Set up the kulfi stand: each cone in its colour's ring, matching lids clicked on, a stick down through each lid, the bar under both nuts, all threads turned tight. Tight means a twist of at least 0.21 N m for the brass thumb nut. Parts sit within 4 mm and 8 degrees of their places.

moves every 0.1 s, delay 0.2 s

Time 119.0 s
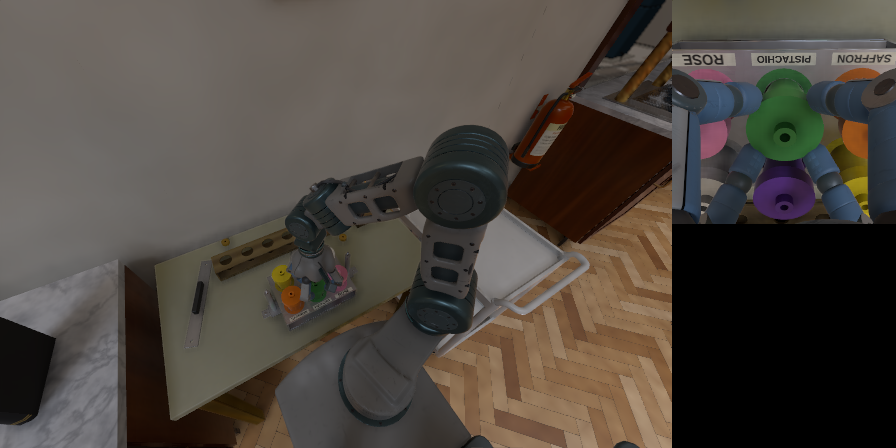C549 R487658335500600499404500528051t500465657i535500657m500535657r466500657e539549312

R500491499
R500497500t500498500i502500500m500503500r497500500
Rt500499500i501500500r497500500
Rt500499500i501500500
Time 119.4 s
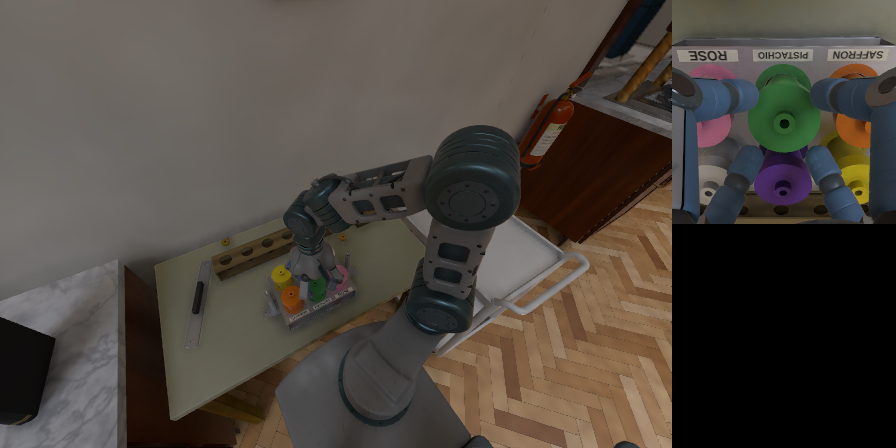C549 R486654335500600500404500528058t500461657i539500657m500538657r462500657e541548311

Rm500501500
hold
hold
hold
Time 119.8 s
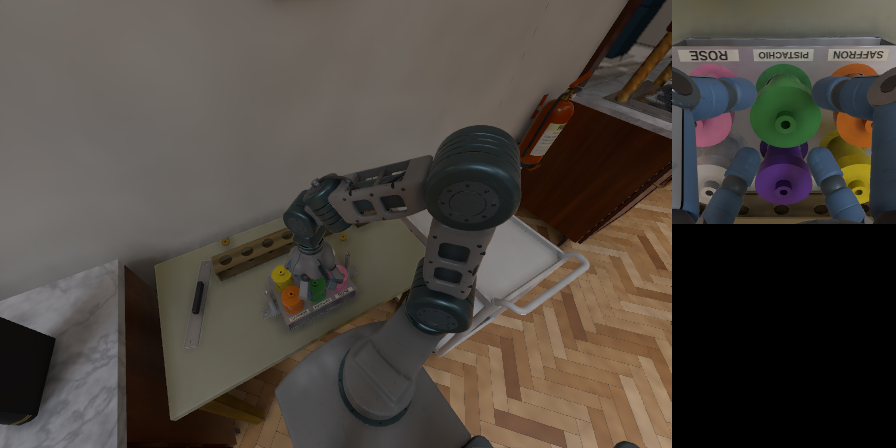C549 R486654335500600500404500528060t500460657i540500657m500540657r460500657e541548311

Rt500510502i494500502m500494502r506500502
hold
Rt500511501
Rt500511499i493500500m500492500r507500500
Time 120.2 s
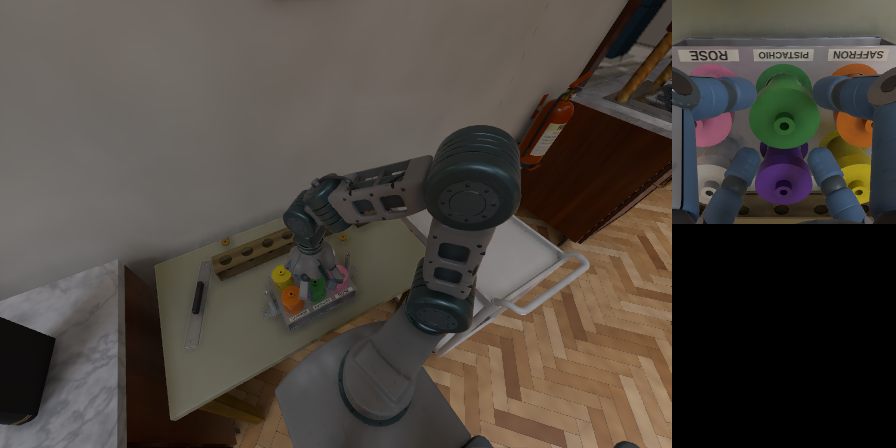C549 R486654335500600500404500528054t500465658i538500658m500538658r462500658e541548311

Ri492500499m500491499r508500499
Ri491500499m500491499r509500499
Ri491500499m500492499r509500499
hold
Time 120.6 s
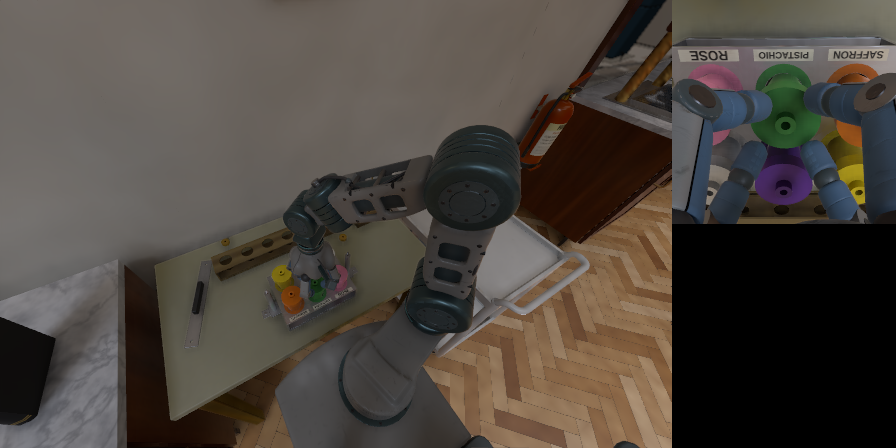C549 R486654335500600500404500528033t500477658i530500659m500529659r470500659e541548311

hold
hold
hold
hold
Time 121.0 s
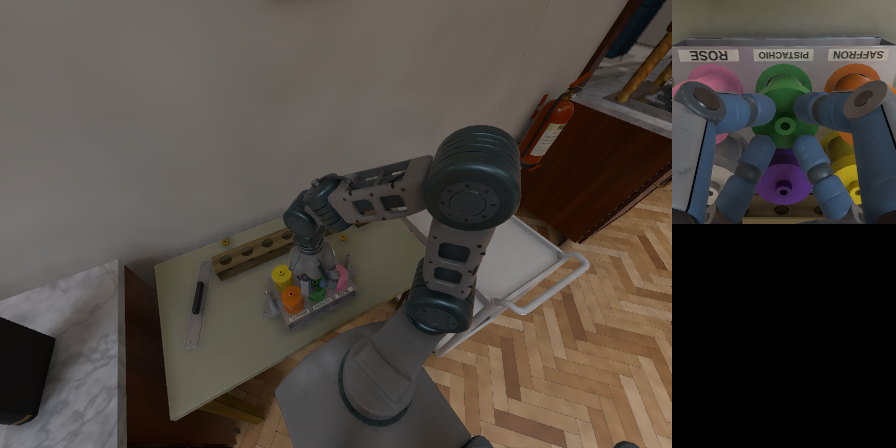C549 R486654335500600500404500528026t500478657i523500658m500523658r477500658e541548311

hold
hold
R500504500
R500508500
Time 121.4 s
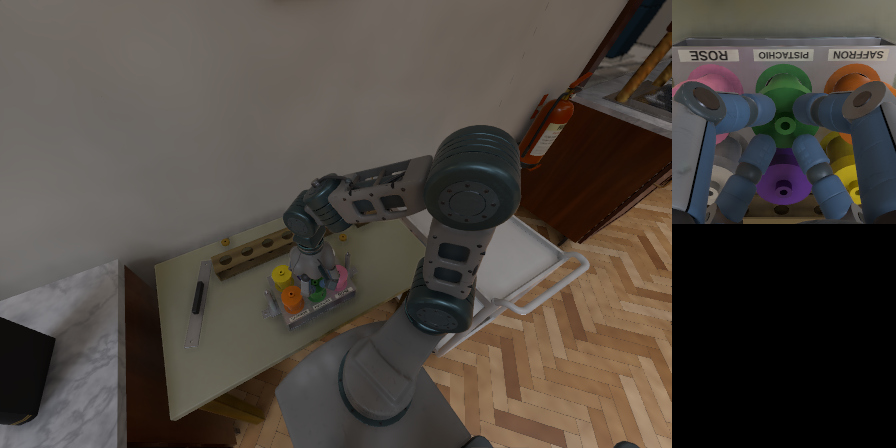C549 R486654335500600500404500528026t500478657i522500658m500523658r478500658e541548311

R500511500m500499500
R500516500m500499499
R500516500i499500500
Rm500498499r501500500
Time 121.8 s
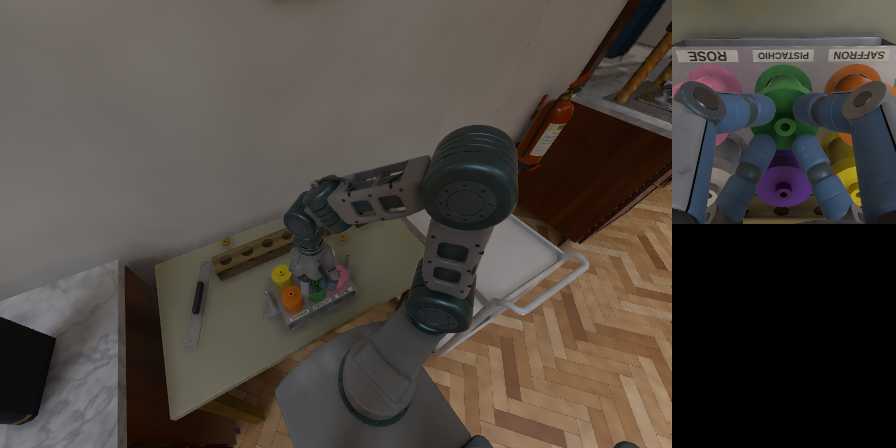C549 R486655335499600500404499528026t500478657i522500657m500523658r478500657e539548312

Rt500499502i499500501m500498500r501500501
Rm500497500
R500514500i498500501m500497501r502500501
R500505500
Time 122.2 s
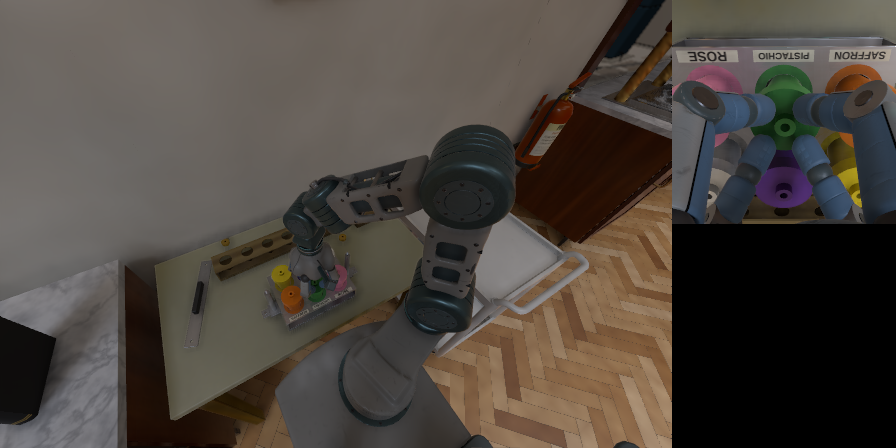C549 R486655336500600500404500528025t500478657i522500657m500522657r478500657e539548312

R500496500t500499500i499500500m500502500r501500500
R500494500m500504500
Rt500500499i501500500m500503500r499500500
Ri501500500m500501500r499500500
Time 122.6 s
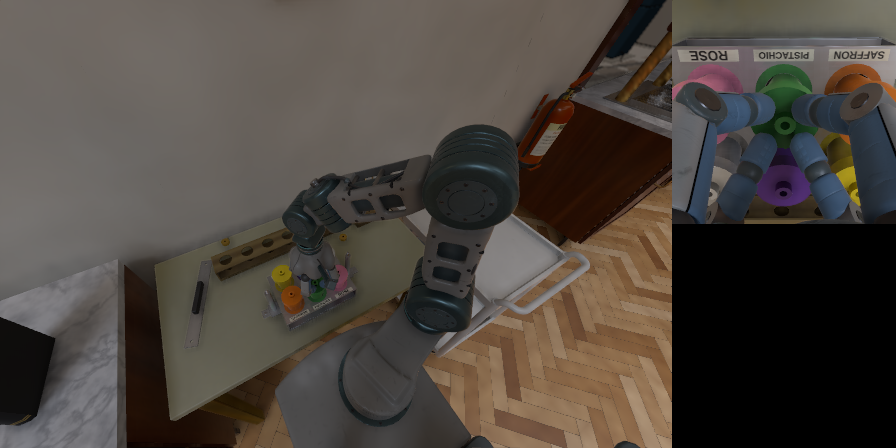C549 R486654335500600500404500528025t500477658i521500658m500522658r479500658e541548311

R500500500m500499500
hold
hold
R503490507i499500500m500499500r502500500
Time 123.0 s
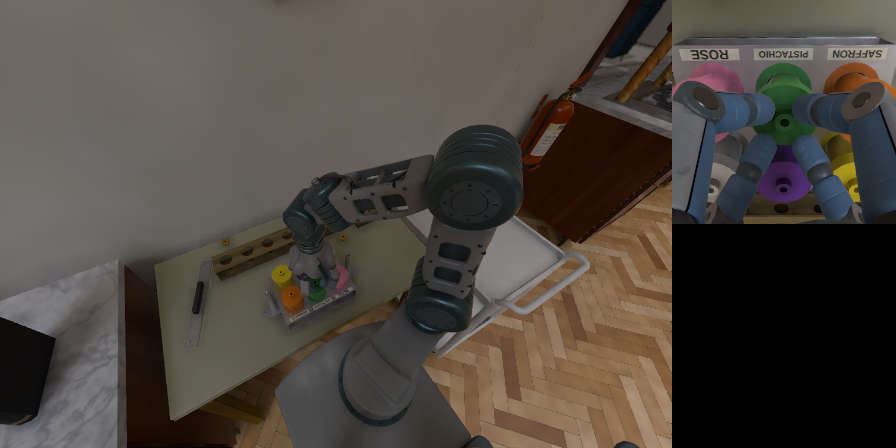C549 R486653335500600500404500528026t500478657i522500658m500523658r478500658e541548311

R508481517t500504498i493500497m500494497r507500497
R515478531t500501500i499500500m500499500r501500500
R520479543t500504498i494500497m500494497r506500497
R523482551t500506497i490500495m500490495r509500495
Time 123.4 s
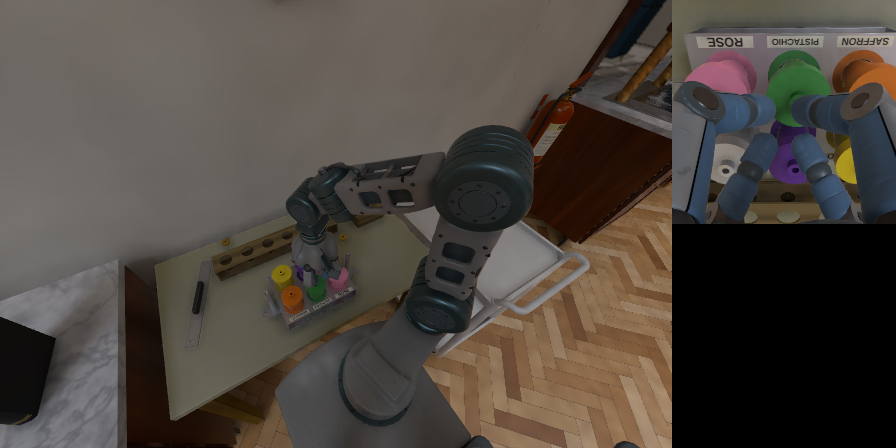C549 R490647342499600500404499528020t500480656i518500656m500519656r482500656e545548310

R525485555t500508496i487500494m500487494r513500494
R525487556t500506498i491500496r509500496
R526489556t500502499m500495498
R526492556t500493504i510500505m500509505r490500505
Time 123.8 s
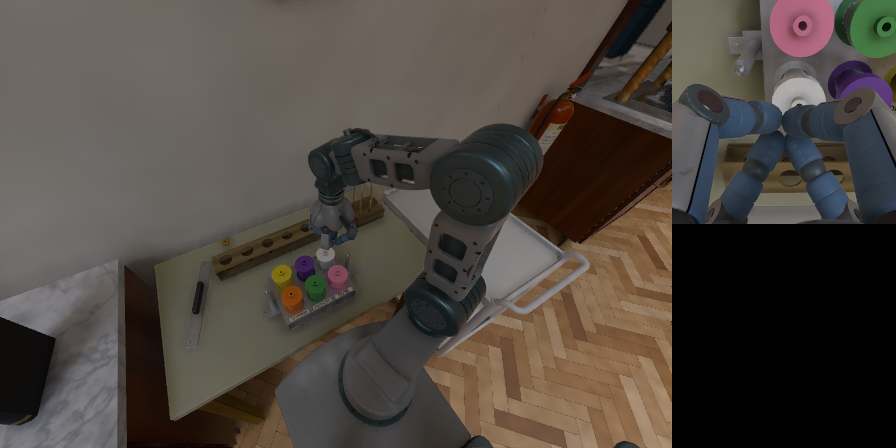C549 R500640365499600499404499528007t500486654i510500653m500512653r490500653e544548314

R526493557
R525495557m500508504e495512534
R525497557t500498501e497515536
R525499555
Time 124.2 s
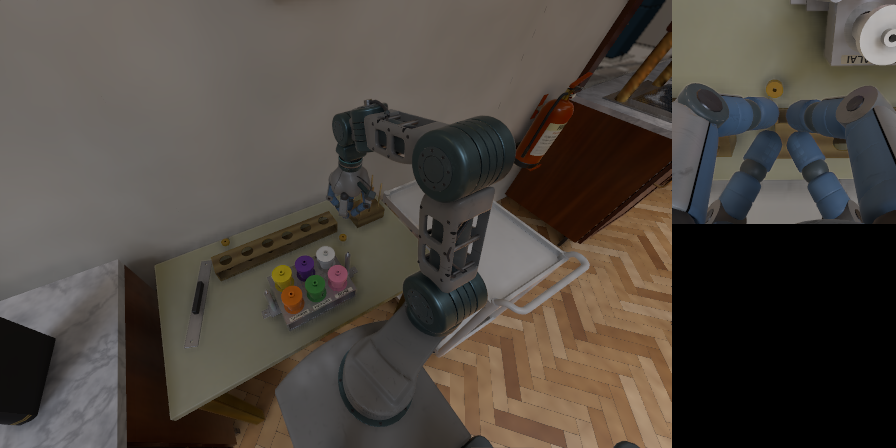C549 R512636389499600499404500528020t500480657i519500657m500519657r481500657e542552327

R522502551r499500500
R516507539
R511510526
R505507514
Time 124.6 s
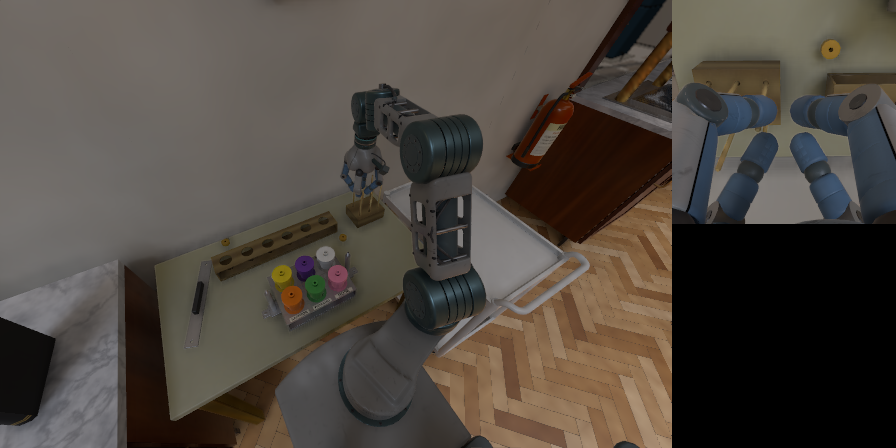C549 R522637410499600499404500528022t500479657i520500658m500520658r480500658e541558342

hold
hold
hold
hold
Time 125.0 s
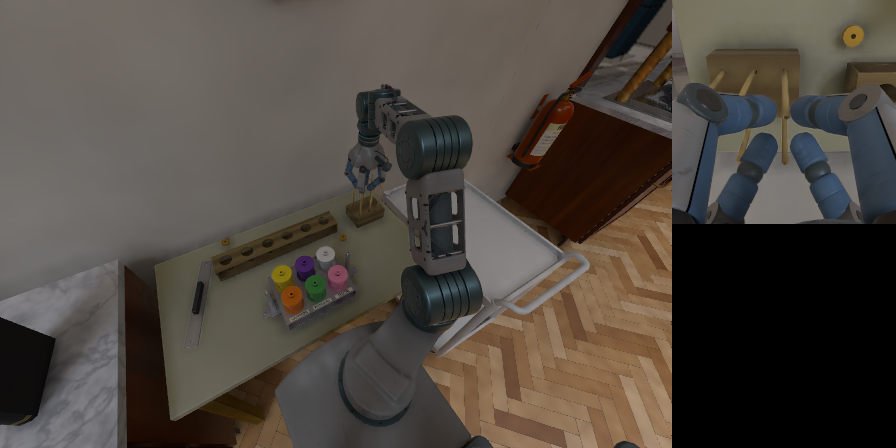C549 R523639414500600500404500528022t500479657i520500658m500520658r480500657e540560346

hold
R499508500
R498516501
R498521501
R499521500
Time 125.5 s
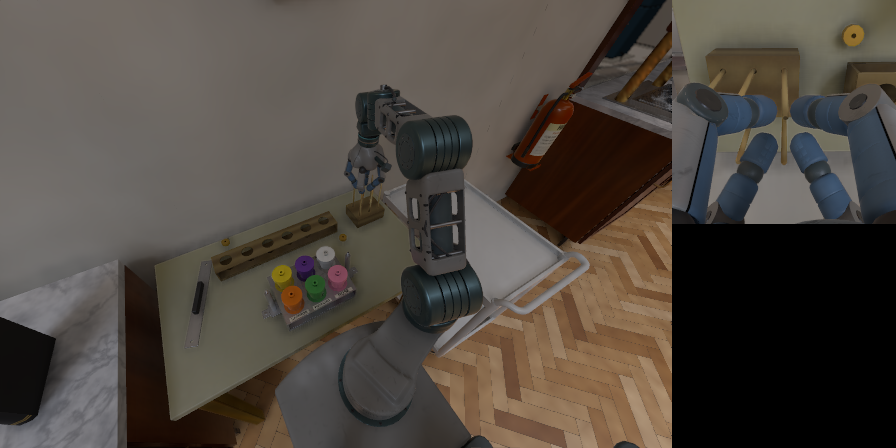C549 R523641414500600500404500528022t500479657i520500658m500520658r480500657e540561346

R500513499
hold
hold
hold
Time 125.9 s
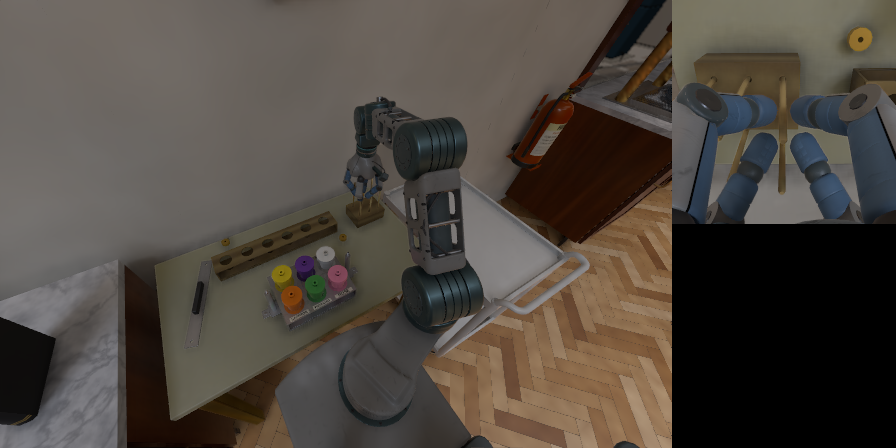C549 R522648414500600500404500528022t500479657i520500658m500520658r480500657e540562347

R500501500t500505500i495500500m500495500r505500500
R500502500
Rt500505500i494500500m500494500r505500500
Rt500505500i494500500m500494500r505500500
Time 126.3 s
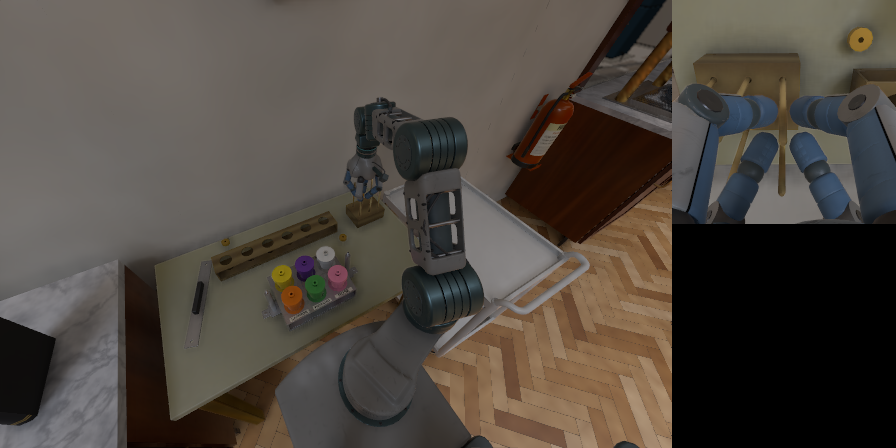C549 R522648414500600500404500528016t500483657i517500658m500517658r483500658e540562347

Rt500505500i494500500m500494500r505500500
Rt500505500i494500500m500494500r505500500
Rt500505500i494500500m500494500r505500500
Rt500506499i494500499m500494499r506500499
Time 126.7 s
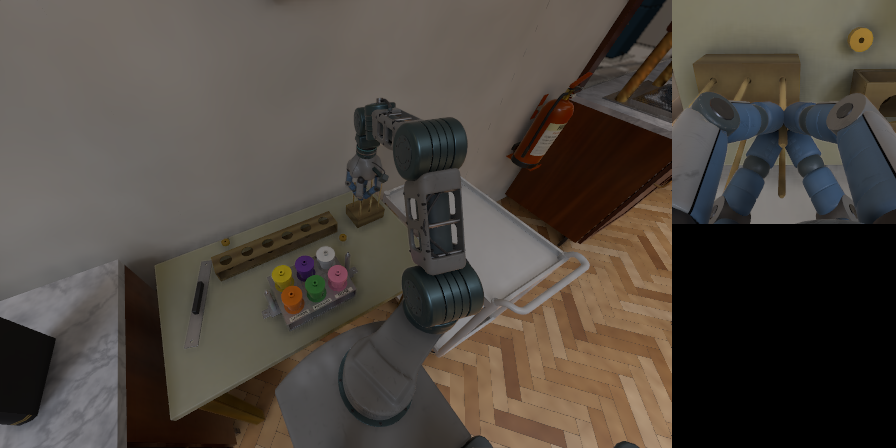C549 R522648414500600500404500528005t500488658i512500658m500512658r487500658e540562347

R500498500t500506497i491500495m500490495r509500495
R500486500t500514491i478500485m500477485r522500486
R500473500t500521485i467500475m500466474r532500476
R499464499t500522484i466500473m500465472r533500474
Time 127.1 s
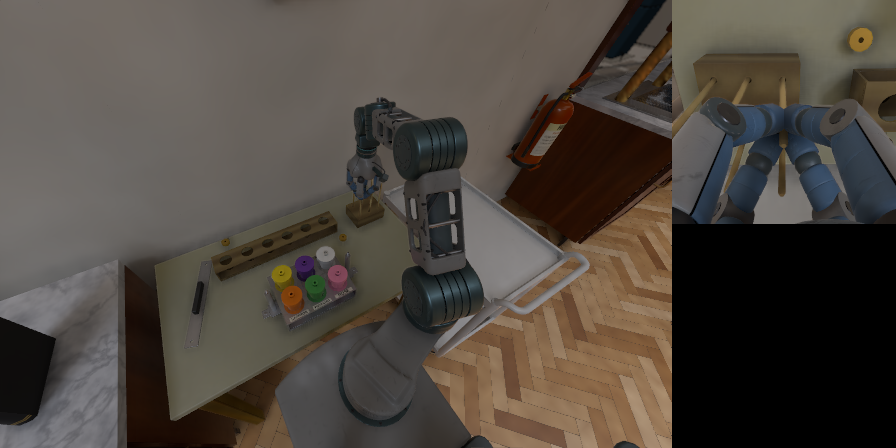C549 R522646414500600500404500528001t500490658i509500658m500510659r489500658e540561347

R497462496i467500474m500466473
R490466483t500521486
R481471468
R473476455
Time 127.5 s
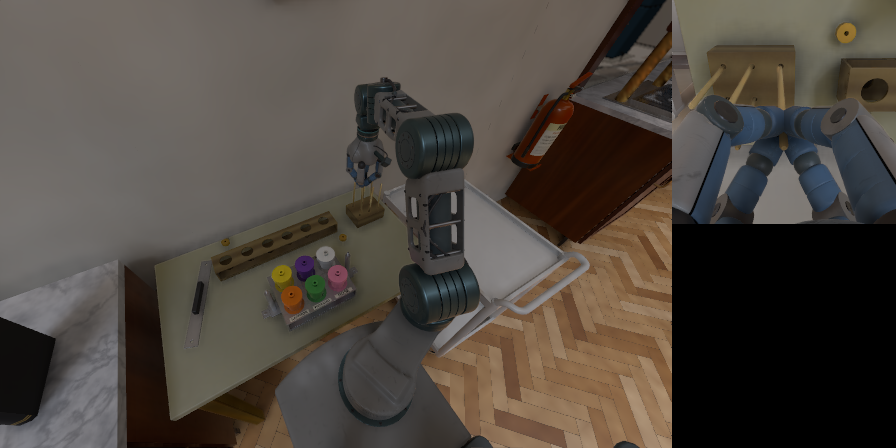C549 R520631411500600500404500528000t500491656i508500657m500509658r490500657e540557341

R469481448e503487462
R468485445
R468487443
R466490443
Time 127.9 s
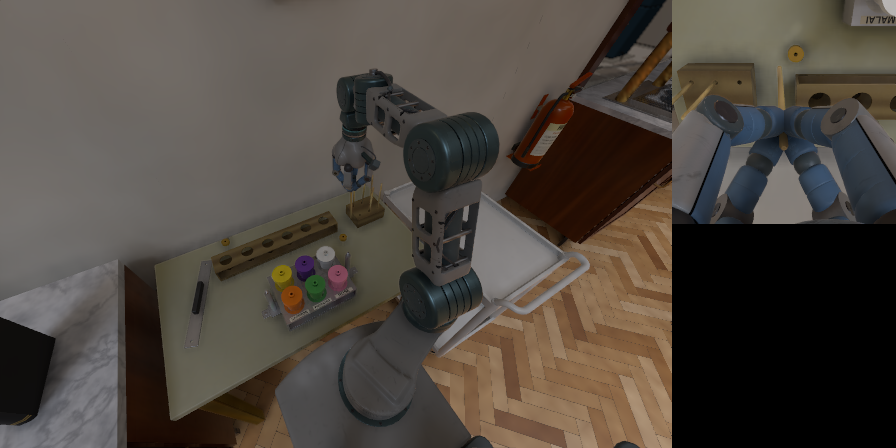C549 R508622390500600501404500528000t500491656i508500657m500509658r490500657e541550325

R465491443
R466492443
R466494443
R466495442
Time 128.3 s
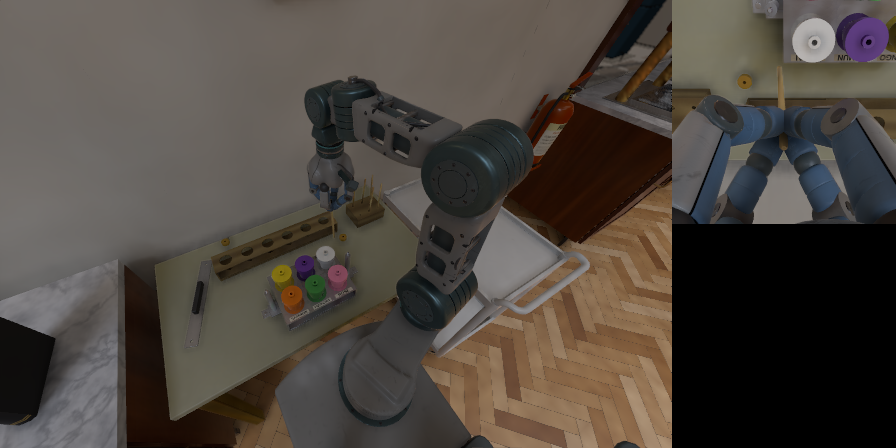C549 R494617365500600501404500528000t500491656i508500657m500509658r490500657e544547313

R466496442
R466498444
R467500447
R474504457e489499504
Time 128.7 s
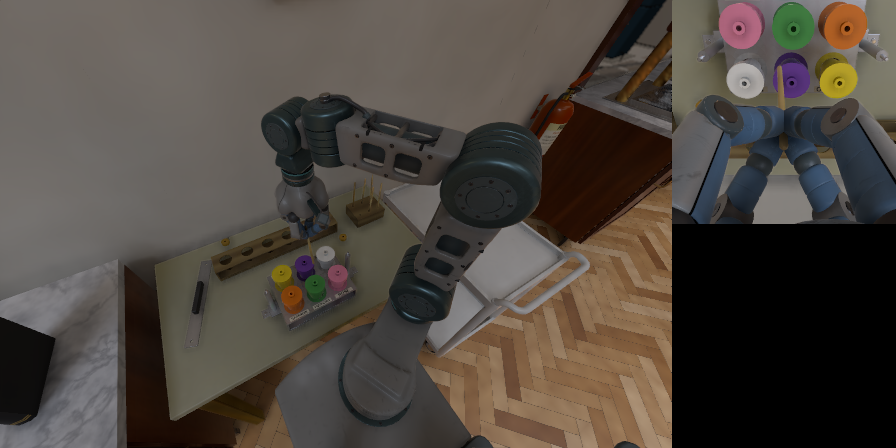C549 R479615341500600501404500528000t500491656i508500657m500509658r490500657e546547312

R481506469e489499501
R490504482
hold
hold
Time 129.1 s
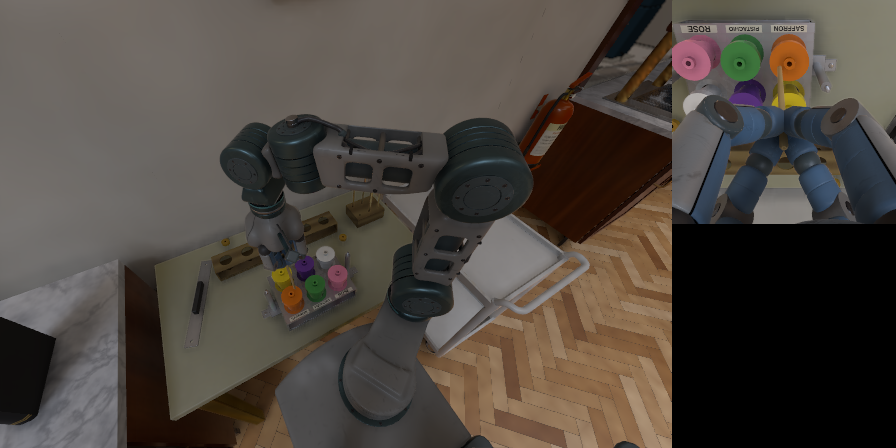C549 R471617327500600501404500528000t500491656i508500657m500509658r490500657e542547313

hold
R501503500500500503500
R502506500501500506500
R503507499
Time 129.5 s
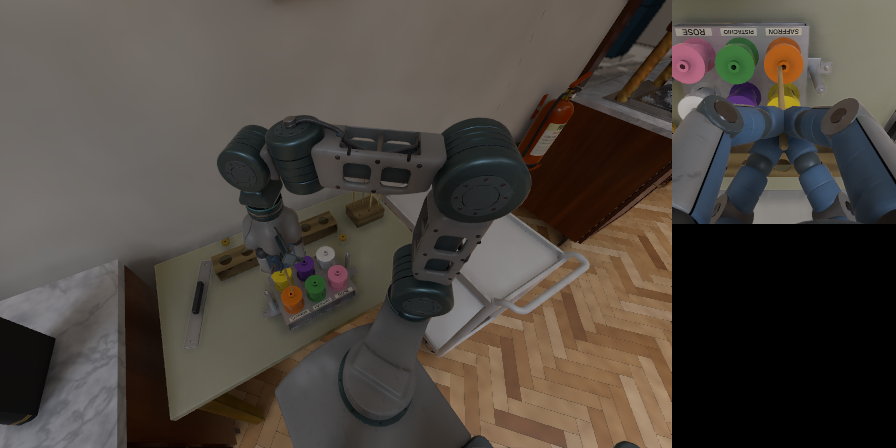C549 R471618326498600500404498528000t500491656i508500657m500509658r490500657e543547313

R501507499
R499507500
R500506501
hold
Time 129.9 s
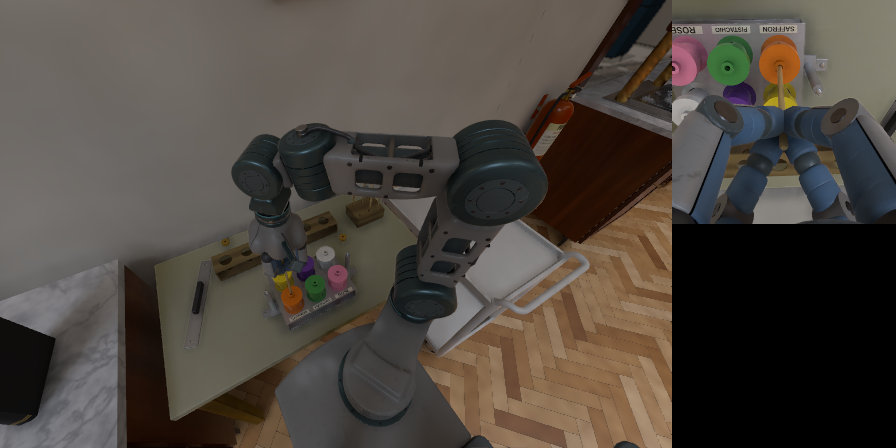C549 R472621326495600501404495528000t500491656i508500657m500509658r490500657e546547312

R500501500t500520487m500466472
hold
hold
R500510500
R499522500
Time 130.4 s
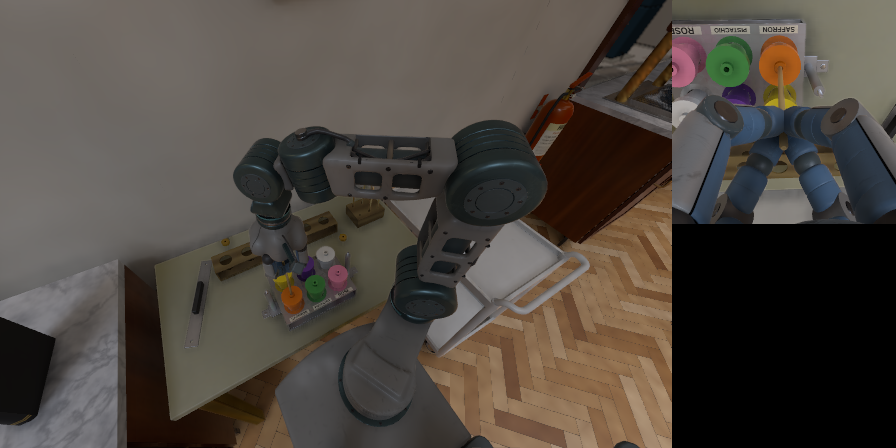C549 R472622326494600501404494528000t500491656i508500657m500509658r490500657e545547312

R499534500
R500542500
R500543500
R500538500
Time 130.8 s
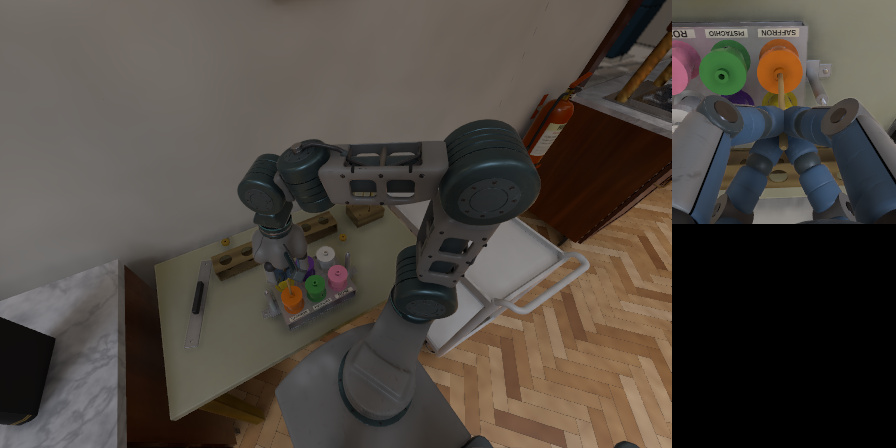C549 R471633326495600501404495528000t500491656i508500657m500509657r490500657e542547312

R500526500
R500514500
R500506500
hold
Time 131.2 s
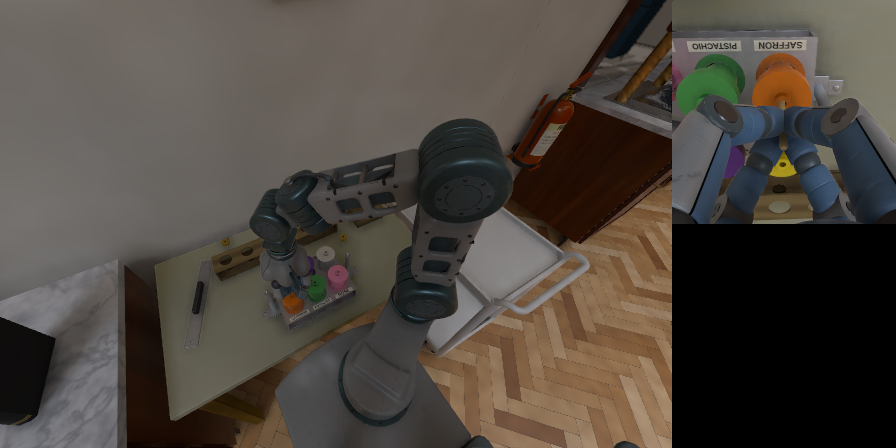C549 R471647326495600501404495528000t500491656i508500657m500509657r490500657e537548313

hold
R500501500t500515491i474500482m499473481r526500482
R500502500t500505497i491500495m500490494r509500495
Rt500499500i501500500m500501500r499500500
Rt500497500i503500500m500503500r497500500
Rt500495500i505500500m500505500r495500500
Rt500489500i512500499m500511499r490500499
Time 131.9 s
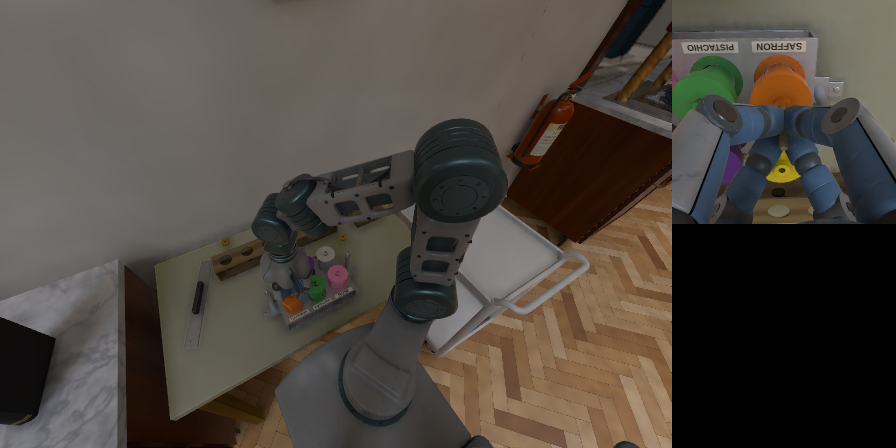C549 R471648326494600501404494528002t500489657i510500658m500511658r488500658e536548314

hold
Rt500495501i507500500m500506500r495500500
Ri502500500
hold
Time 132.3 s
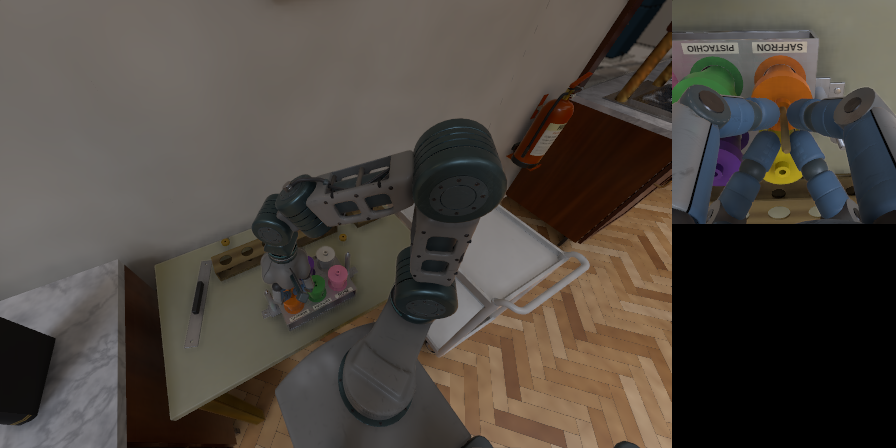C549 R471648326494600501404494528022t500479657i520500657m500520657r480500657e536548314

R500498500
R500486500
R501474501
R503469507
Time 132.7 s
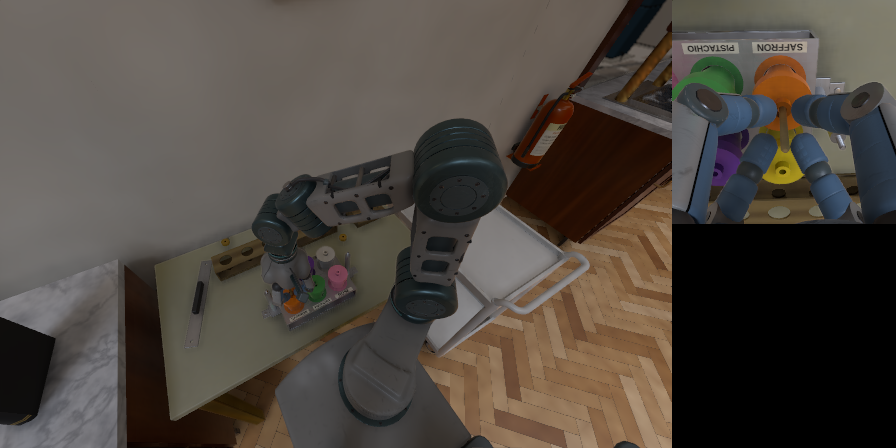C549 R471647326495600501404495528022t500479658i521500657m500521658r479500657e538547313

R507472515
R514478532
R521483547500500499500
R526489556
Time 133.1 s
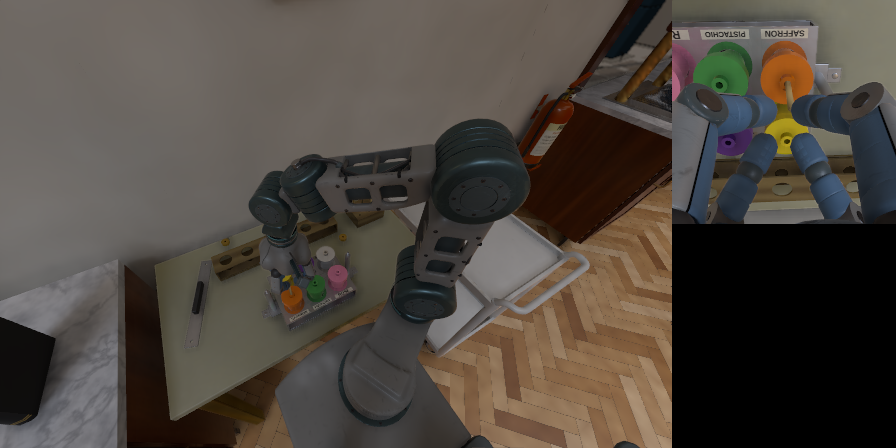C549 R473635331494600501404494528022t500479658i521500657m500521658r479500657e544547312

R527495559500500499500
R528498560500500498500
R528500561
R528502561
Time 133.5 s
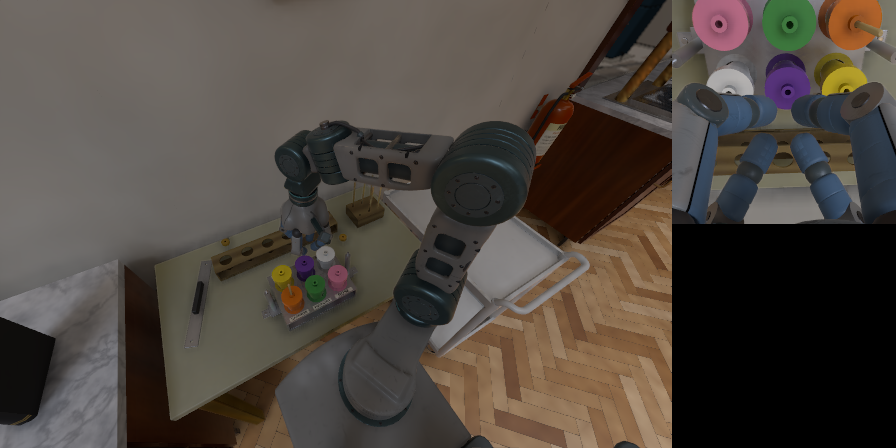C549 R484631355495600500404495528022t500479658i521500657m500521658r479500657e542547314

R527503561501500499500
R527504561501500498500e491511533
R527505561
R528507561
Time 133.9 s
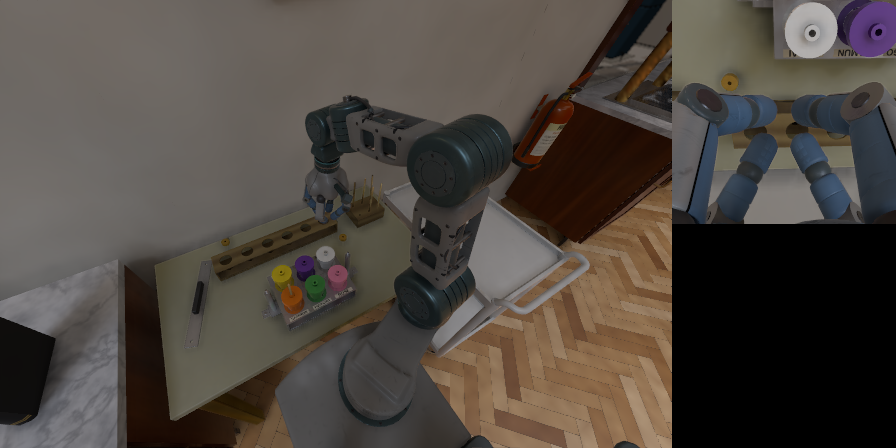C549 R497631381497600499404497528022t500479658i521500657m500521658r479500657e538550326

R526508561501500499500
R525510560501500498500
R524511556
R520512545
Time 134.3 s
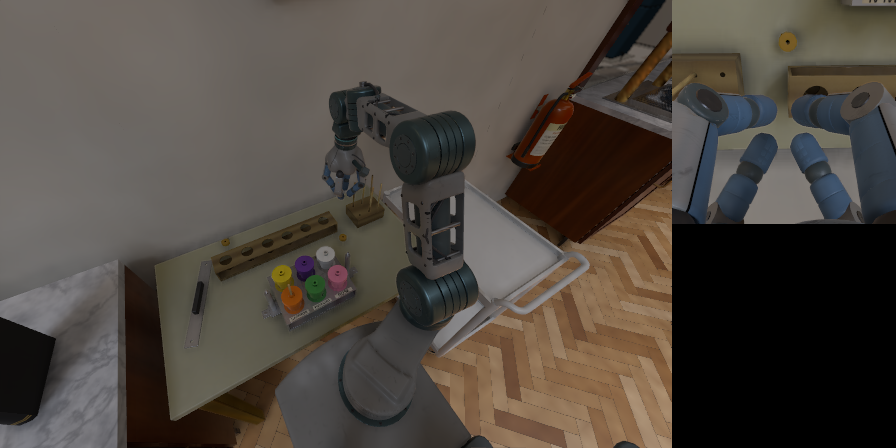C549 R509634407498600499404499528022t500479658i521500657m500521658r479500657e535558344

R514512532501500499500
R506508517
hold
hold
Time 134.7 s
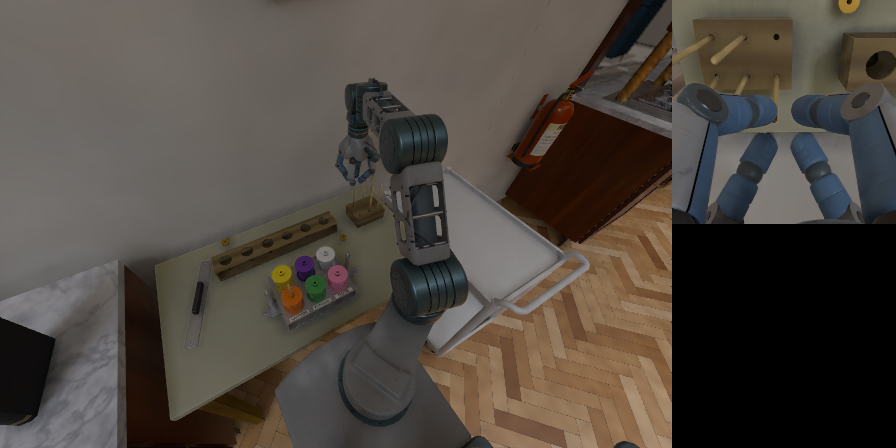C549 R517638424500600499404500528022t500479658i521500657m500521658r479500657e534565356

hold
hold
hold
R499500500
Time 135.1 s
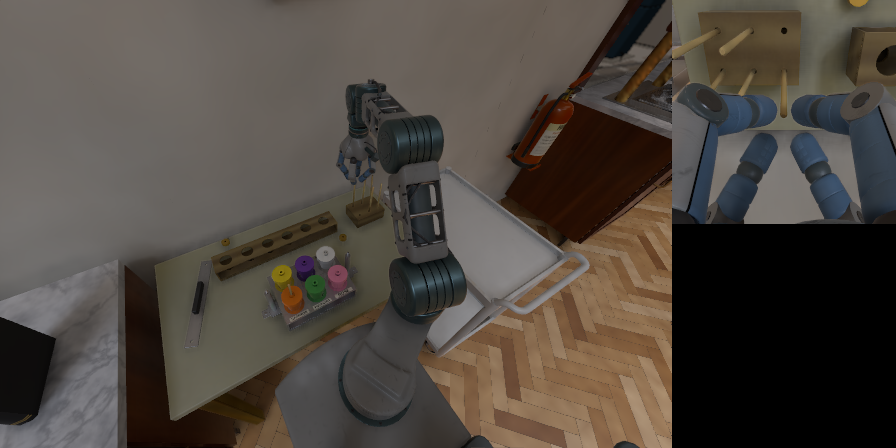C549 R517639425500600500404500528022t500479658i521500657m500521658r479500657e534565356

hold
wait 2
R500508500
R500516500
R501521500
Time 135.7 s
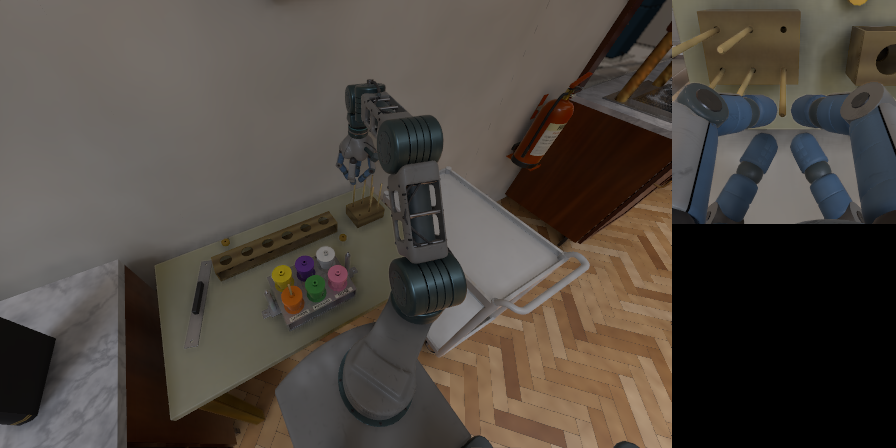C549 R516639425500600500404500528022t500479658i521500657m500521658r479500657e533565356

R501520500
R500513500
hold
hold
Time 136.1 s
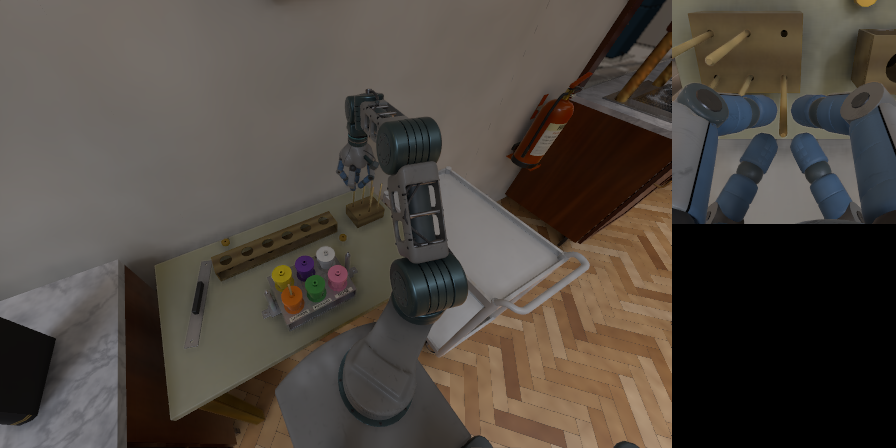C549 R517648425500600500404500528022t500479658i521500657m500521658r479500657e533567357

hold
hold
hold
R501499499
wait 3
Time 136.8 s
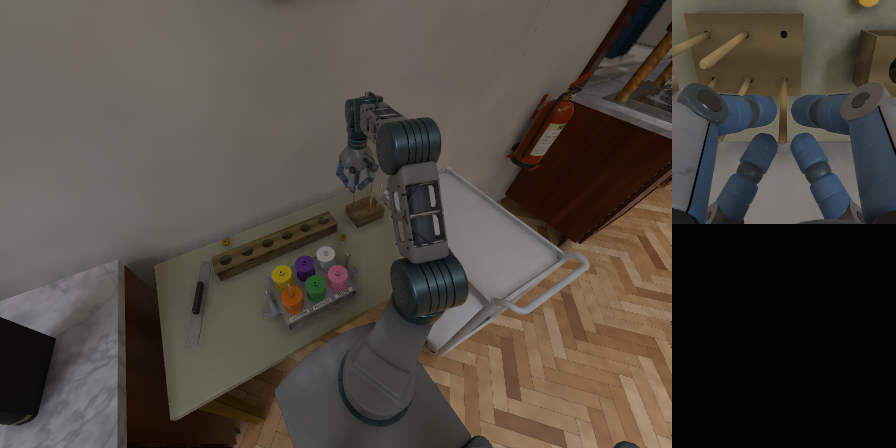C549 R517648425500600500404500528022t500479658i521500657m500521658r479500657e534567357

R500501500t500505500i496500500m500495500r504500500
R500502500
Rt500505500i496500500m500494500r505500500
Rt500506500i495500500m500494500r505500500
Rt500505500m500494500r505500500
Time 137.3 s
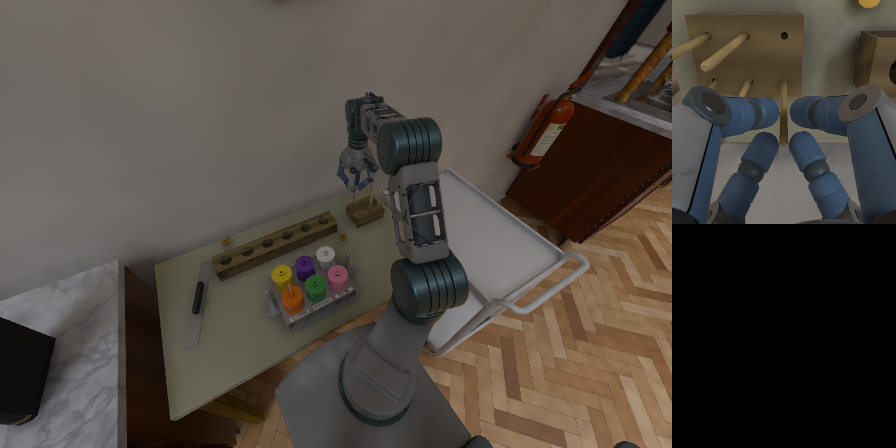C549 R517648425500600500404500528014t500484658i518500657m500517658r482500657e534567357

Rt500506500i495500500m500494500r505500500
Rt500506500i495500500m500494500r505500500
Rt500501499i495500500m500499499r505500500
R500498500i494500500r506500500
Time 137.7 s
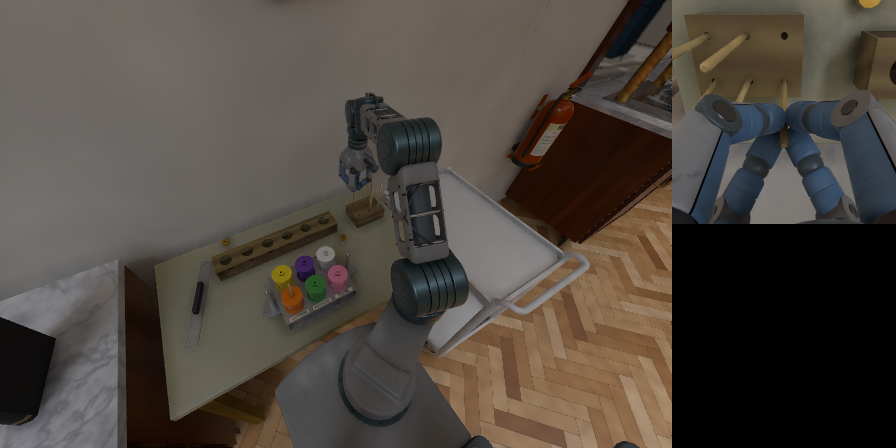C549 R517648425500600500404500528004t500489658i514500658m500512658r487500658e534567357

R500486500i493500499r502500499
R500473500t500506498i493500496m500490496r507500496e502497496
R499465499t500515493i481500487m500478488r520500487
R498463496t500519489i473500480m500471481r529500480
